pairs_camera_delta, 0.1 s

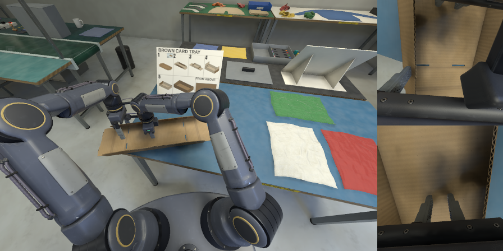R -197 45 741, 0 62 78, -17 -77 61, 28. L -329 17 697, 2 76 65, 16 64 -75, 110. Base. Camera 624, 0 -62 -78

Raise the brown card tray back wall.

R: position x=+1 y=+7 z=+9 rotation rx=-0.1 ry=+0.3 rz=+0.0 grip=-1 | L: position x=+2 y=+12 z=+2 rotation rx=-0.9 ry=+0.6 rz=+0.0 grip=-1
